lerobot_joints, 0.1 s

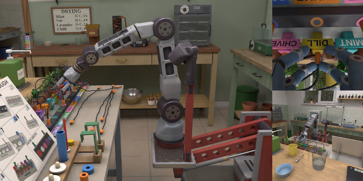R joints -9 0 114 -16 21 -70, 876 60 885, 71 0 -70, -1 100 -1, 30, tips 18 -23 146, 18 23 147, -18 9 143, -18 -9 143. Torso joints 77. Base. Camera 437 1382 1295, 3 -95 -30, -100 -2 -2
{"j1.pos": -8.5, "j2.pos": 0.4, "j3.pos": 114.0, "j4.pos": -16.4, "j5.pos": 21.3, "j6.pos": -69.5, "grip.pos": 24, "thumb_x.pos": 18.4, "thumb_y.pos": -22.6, "thumb_z.pos": 146.5, "index_x.pos": 18.4, "index_y.pos": 23.1, "index_z.pos": 146.7, "middle_x.pos": -18.4, "middle_y.pos": 9.0, "middle_z.pos": 143.3, "ring_x.pos": -18.4, "ring_y.pos": -9.0, "ring_z.pos": 143.1, "t1.pos": 77.0, "forward.pos": 0.0, "left.pos": 0.0, "turn_left.pos": 0.0}

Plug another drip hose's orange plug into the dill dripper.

{"j1.pos": -8.5, "j2.pos": 0.6, "j3.pos": 112.8, "j4.pos": -15.2, "j5.pos": 23.1, "j6.pos": -70.7, "grip.pos": 23, "thumb_x.pos": 18.4, "thumb_y.pos": -22.4, "thumb_z.pos": 146.4, "index_x.pos": 18.4, "index_y.pos": 23.2, "index_z.pos": 146.7, "middle_x.pos": -18.4, "middle_y.pos": -4.6, "middle_z.pos": 137.2, "ring_x.pos": -19.4, "ring_y.pos": 3.9, "ring_z.pos": 137.9, "t1.pos": 77.0, "forward.pos": -0.1, "left.pos": 0.2, "turn_left.pos": 0.0}
